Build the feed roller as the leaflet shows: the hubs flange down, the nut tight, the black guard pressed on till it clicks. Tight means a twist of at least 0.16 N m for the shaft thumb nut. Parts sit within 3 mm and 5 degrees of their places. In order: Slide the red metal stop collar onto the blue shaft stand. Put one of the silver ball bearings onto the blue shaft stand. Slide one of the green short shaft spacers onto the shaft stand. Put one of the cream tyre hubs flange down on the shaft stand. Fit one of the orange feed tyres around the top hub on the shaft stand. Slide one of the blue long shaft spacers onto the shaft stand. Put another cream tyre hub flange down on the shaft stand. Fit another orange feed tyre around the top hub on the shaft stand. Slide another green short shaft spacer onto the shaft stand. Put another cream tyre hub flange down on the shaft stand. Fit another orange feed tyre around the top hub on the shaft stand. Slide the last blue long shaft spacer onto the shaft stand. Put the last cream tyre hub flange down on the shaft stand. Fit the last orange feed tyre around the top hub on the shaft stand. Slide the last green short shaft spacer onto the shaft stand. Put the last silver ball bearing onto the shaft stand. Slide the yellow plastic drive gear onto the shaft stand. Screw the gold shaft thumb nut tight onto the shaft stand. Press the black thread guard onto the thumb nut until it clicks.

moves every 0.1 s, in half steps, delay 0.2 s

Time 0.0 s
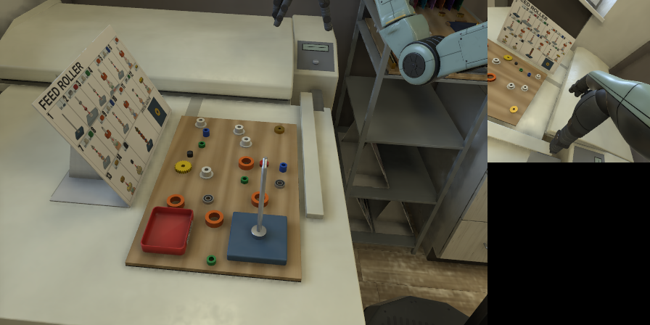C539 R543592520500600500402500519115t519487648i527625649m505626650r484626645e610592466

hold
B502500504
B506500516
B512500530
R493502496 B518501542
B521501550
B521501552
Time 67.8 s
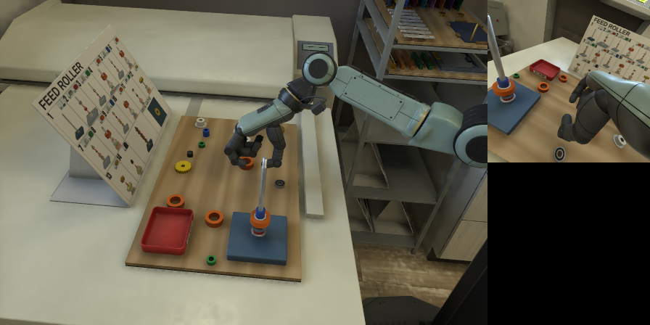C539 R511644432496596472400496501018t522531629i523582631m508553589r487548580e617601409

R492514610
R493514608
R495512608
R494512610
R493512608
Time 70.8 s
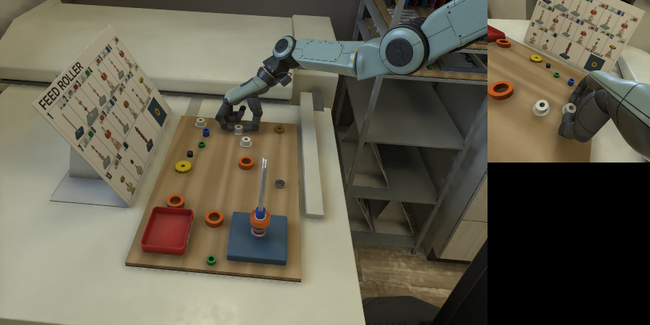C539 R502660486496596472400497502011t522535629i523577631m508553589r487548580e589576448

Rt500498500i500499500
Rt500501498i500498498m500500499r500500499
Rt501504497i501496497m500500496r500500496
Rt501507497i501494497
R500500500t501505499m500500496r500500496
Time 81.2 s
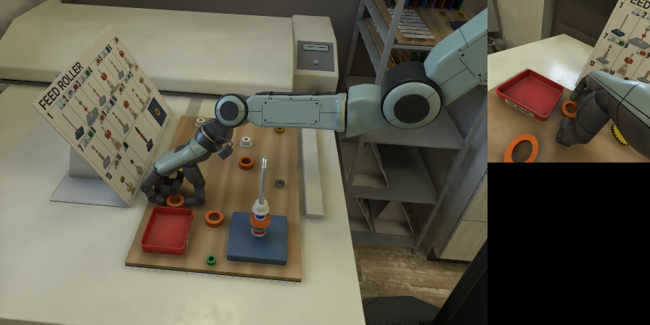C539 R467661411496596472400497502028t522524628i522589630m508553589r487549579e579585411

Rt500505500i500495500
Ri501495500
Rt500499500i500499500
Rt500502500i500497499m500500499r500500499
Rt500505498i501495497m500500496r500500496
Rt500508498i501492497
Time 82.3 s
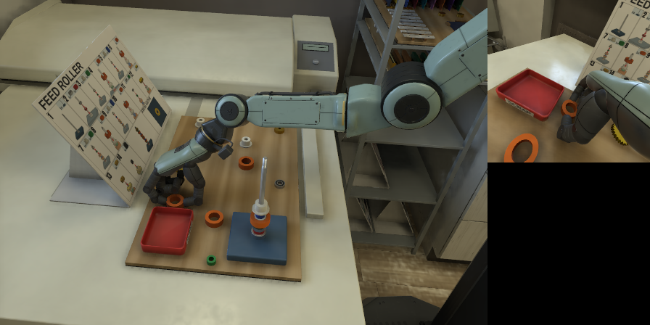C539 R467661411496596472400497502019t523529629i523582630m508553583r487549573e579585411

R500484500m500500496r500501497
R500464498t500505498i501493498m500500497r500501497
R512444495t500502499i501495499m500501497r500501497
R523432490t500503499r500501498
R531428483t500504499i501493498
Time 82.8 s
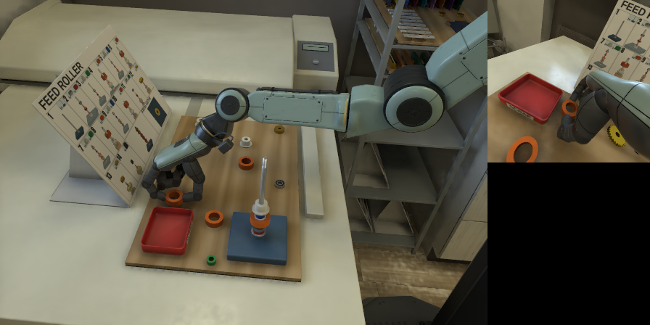C539 R468654411496596473400496502019t523529629i523582630m508553577r487551569e583587410

R536426480t500505498i501492497
R542424480t500506498r500501500
R545418479t500507498i502491497
R547414477
R548412475
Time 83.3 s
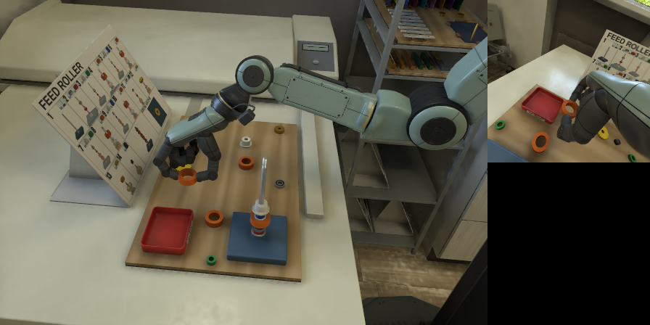C539 R478633406495596473400496502019t523529629i523582630m508554576r487552568e594594407

R548412475t500508497
R546414475
R550418474
R555420471
R561430464
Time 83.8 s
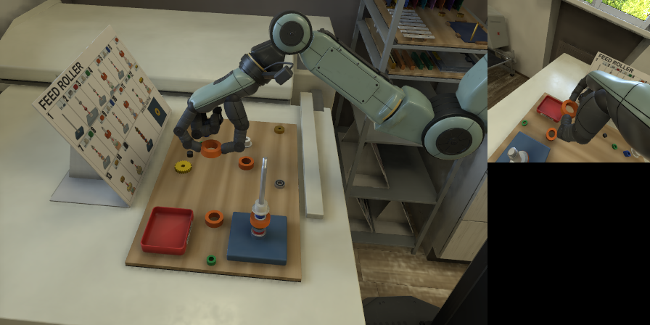C539 R492609400495596473400496502019t523529629i523582631m508554576r487552568e600597404

R571448456
R572474453
R567502455
R550522467
R523532483
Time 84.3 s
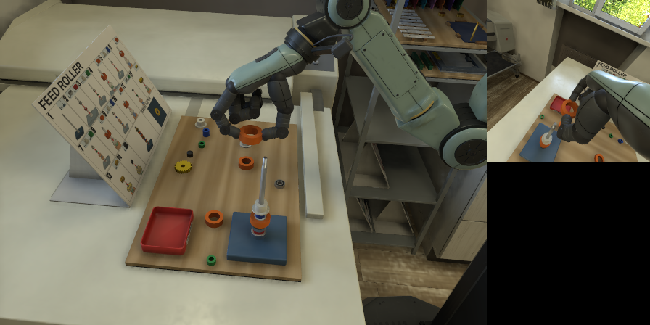C539 R511598389495596473400496502019t523529629i523582631m508554576r487552568e609600400

R505526495t500506498i501492497
R500514500t500503499i500495498r500500499
Rt500502499
Rr500499500
hold
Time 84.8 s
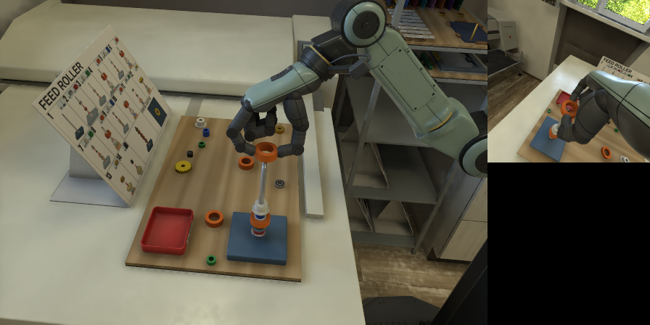C539 R514603387496596473400497502020t523529629i523582631m508554576r487552567e615602399

Rm500500501
R498500501
R498514501
R500536502
R502560500
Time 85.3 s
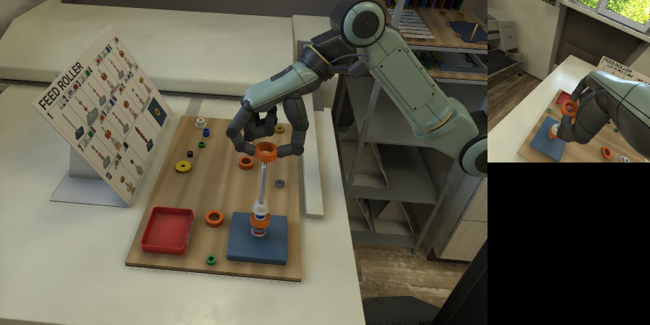C539 R514604387496596472400497502020t523529629i523582630m508554577r487551567e615602399

R502580499t499503499r500500501
R500590498
R500588500t499504498i501494498m500500499r500501500
R500572500t500505498i501493498
R502548500t500506498i501492498
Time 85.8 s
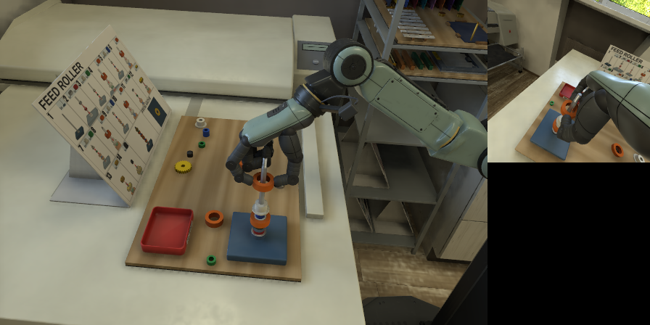C539 R514625387497596472400497501020t523529629i523582630m508554577r487551568e626604398

R500530500t500507498i501491497
R500520500t500506498i501492498
R500518500t500503499i501495499r500500499
R500518500i501496499
R500514500r500499500
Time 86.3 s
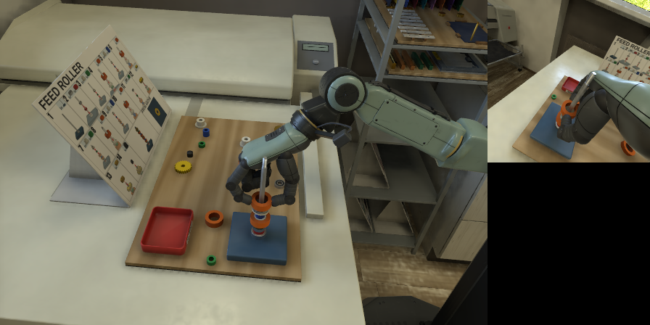C539 R514634387496596472400497502020t523529629i523582631m508554576r487552568e629604398

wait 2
Rm500500501r500500501
R500500500
Rt500501499i500497499
Rt500500501i500499500m500500499r500500499
Rt500499500i500501500m500500499r500500499
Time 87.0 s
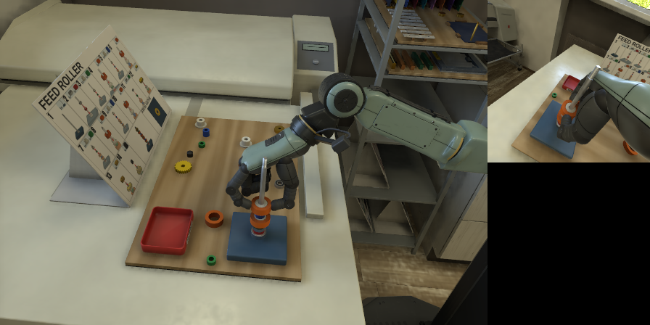C539 R514636387496596472400497502020t523529629i523583631m508554577r487551568e629604398

Rt500499500
Rt500499499i500501499
Rt500498500i500501500
Rt500495500i500505500m500500501r500500501
Rt499494501i499507499m500499506r500498506
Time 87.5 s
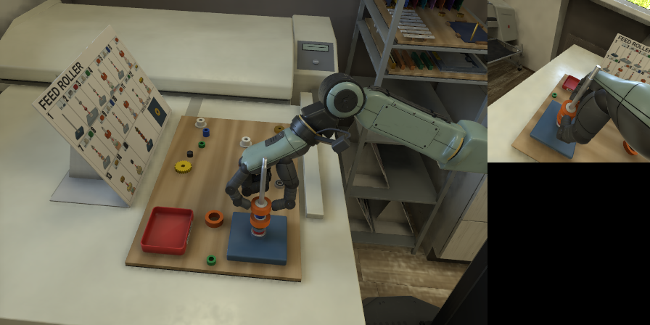C539 R514636387496596472400497502023t523527629i523585631m508554576r487551567e629604398

Rt499496500i499505499m500500507
Rt499499499m500500507r500499506
R501498511m500500507r500499507
R501494527i500499500m500499506
R498494549r500499504
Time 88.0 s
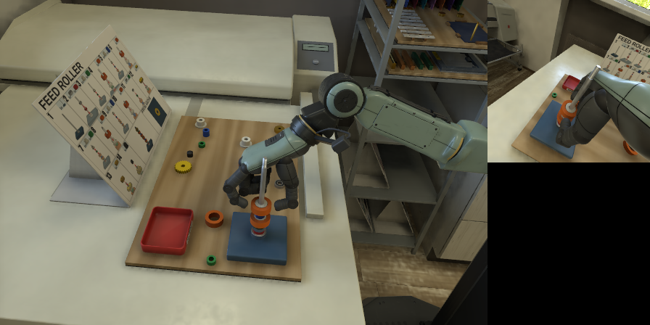C539 R514636388496596473400497502031t522522629i522591630m508553585r487549575e629604398

R490498570m500500502
R479506583502502499500t500504500i500497500m500500501r500500501
R465514588t501507500i501493500
R461520587504502501500t501510500i501490500
R461522589504502501500t501500500i500499500
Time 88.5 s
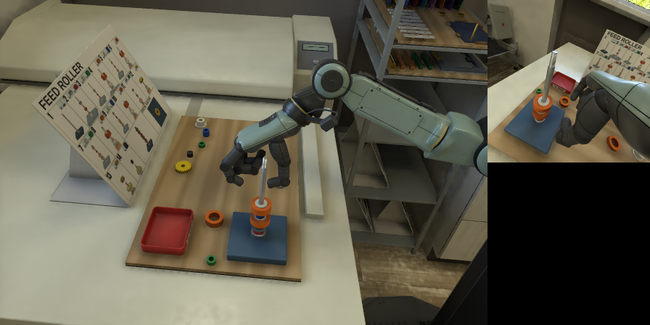C539 R509637407496596473400497502025t522525628i522587630m508552589r487548580e621603402

R462522589504502499500t500502499i500497499m500500498r500500498
R464520590506502500500t500498500i500498500m500500501r500500501
R464522590506504500500t500503500m500500501r500500501
R464522590506504501500t500503501i500498501r500500501
R464520590506502501500t500504500
